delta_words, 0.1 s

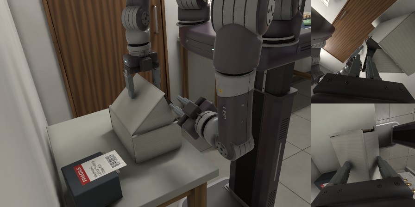R -65 334 746, 0 100 0, 89 0 46, 79. L 35 341 644, -47 1 88, -73 56 -40, 20. Base. Camera 1346, -4 46 89, 100 8 0

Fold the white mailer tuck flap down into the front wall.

R down 1 tipaway 0 close 1 L left 7 down 3 near 30 ccw 2 tipright 9 close 2 B500500500
